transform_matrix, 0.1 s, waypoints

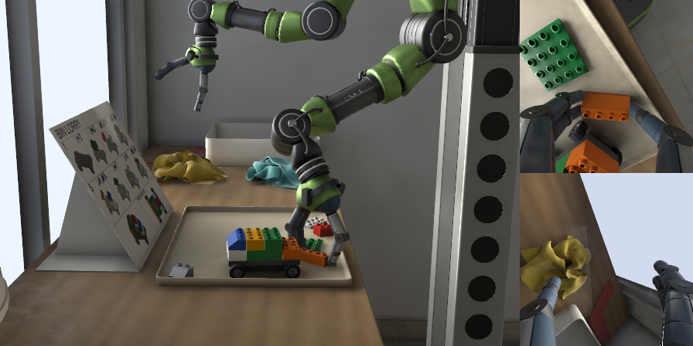R 624 -369 253, 58 -5 -81, 78 -25 57, 126, tips 0 -75 146, 12 74 147, -12 74 147. L 271 351 21, 0 0 -100, -74 67 0, 57, tips 0 37 145, 12 -38 146, -12 -37 147. Base. Camera 360 1599 453, 2 -98 -22, -100 -2 1
right matrix: 0.231 0.779 0.583 0.624 0.967 -0.252 -0.046 -0.369 0.111 0.574 -0.811 0.253; gripper: 0.126; thumb: 0.000 -0.075 0.146; index: 0.012 0.074 0.147; middle: -0.012 0.074 0.147
left matrix: -0.667 -0.745 0.002 0.271 -0.745 0.667 0.003 0.351 -0.004 0.000 -1.000 0.021; gripper: 0.057; thumb: 0.000 0.037 0.145; index: 0.012 -0.038 0.146; middle: -0.012 -0.037 0.147
base: 0.000 0.000 0.000

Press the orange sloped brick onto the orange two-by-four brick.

left matrix: -0.674 -0.739 0.003 0.271 -0.739 0.674 0.003 0.351 -0.004 0.000 -1.000 0.028; gripper: 0.043; thumb: 0.000 0.002 0.133; index: 0.012 -0.008 0.139; middle: -0.012 -0.007 0.139
base: 0.001 0.000 0.000
